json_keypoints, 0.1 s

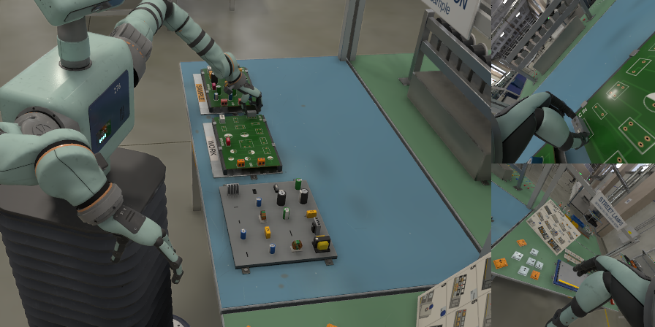R 365 -433 423, 0 0 -100, 100 0 0, 81, tips 13 -10 103, 18 89 104, 3 90 105. L 253 650 43, 0 0 -100, -89 -45 0, 16, tips 13 -20 105, 13 -60 106, 5 -36 55. Base. Camera 635 -942 1040, -19 78 -60, 96 27 4
{"right": {"points": [364.6, -433.1, 542.8, 314.4, -433.1, 422.8, 415.0, -433.1, 422.9], "thumb": [12.6, -10.3, 103.3], "index": [17.8, 89.0, 104.3], "middle": [3.4, 89.6, 105.3]}, "left": {"points": [252.6, 650.4, 162.8, 237.0, 642.2, 42.7, 268.9, 658.3, 42.8], "thumb": [12.6, -20.0, 104.8], "index": [13.0, -60.2, 105.8], "middle": [5.4, -36.3, 55.4]}, "base": [0.0, 0.0, 0.000]}

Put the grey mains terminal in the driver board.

{"right": {"points": [364.9, -433.2, 542.7, 314.7, -433.1, 422.7, 415.3, -433.1, 422.7]}, "left": {"points": [253.4, 650.9, 161.4, 244.3, 645.9, 41.4, 263.2, 655.5, 41.4], "thumb": [13.4, -27.6, 103.6], "index": [13.7, -52.7, 104.5], "middle": [5.3, -36.3, 56.1]}, "base": [0.0, -0.2, 0.000]}
